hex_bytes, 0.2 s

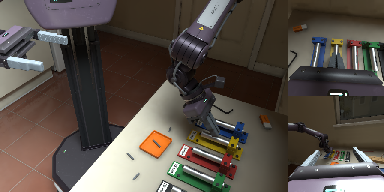R -213 284 519, 98 7 -20, -20 2 -98, 110. L 212 550 526, 52 80 -30, -50 0 -87, 4. Camera 606, 0 62 78, 100 0 0

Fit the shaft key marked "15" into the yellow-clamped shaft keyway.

8008007FF80080080000080280F805800800800FFF
